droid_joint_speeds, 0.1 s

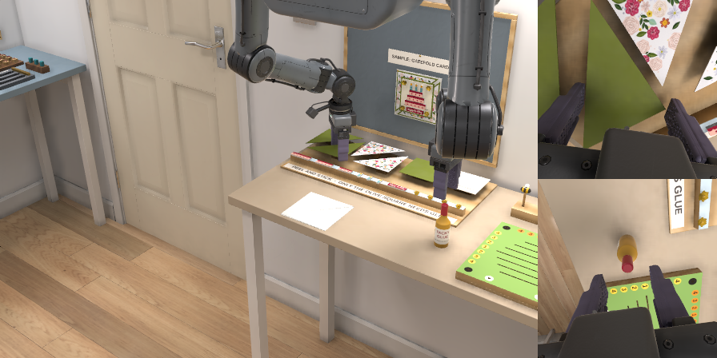R joints -40 19 -19 122 -7 -78 -57, 162 -183 157, 0 0 -100, 100 0 0, 50. L joints 0 12 -7 72 -31 -67 -9, 384 261 40, 0 0 -100, -70 -71 0, 94. Torso joints 772. Base. Camera -1146 -764 963, 67 57 -48, 63 -77 -4

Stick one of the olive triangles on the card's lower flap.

[0.00, 0.00, 0.00, 0.00, 0.00, 0.00, 0.00, 0.47, 0.00, 0.00, 0.00, 0.00, 0.00, 0.00, 0.00, 0.04, 0.000, 0.000, 0.000, 0.00]
